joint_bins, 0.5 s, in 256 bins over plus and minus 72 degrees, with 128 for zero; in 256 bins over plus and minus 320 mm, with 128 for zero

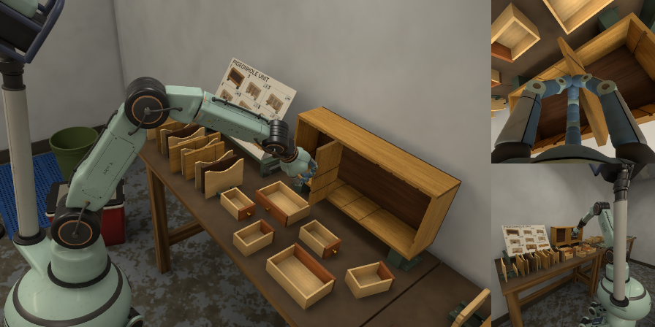R joints 34 19 89 38 32 -76, 574 -308 215, 62 -11 -78, 76 32 56, 0, tips 0 -10 146, 7 2 146, -6 4 145. Torso joints 230. Base. Camera -318 -812 943, 62 54 -57, 68 -73 6

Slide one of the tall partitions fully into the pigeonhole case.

127 131 132 135 120 164 8 128 128 128 128 128 128 128 128 128 128 128 128 128
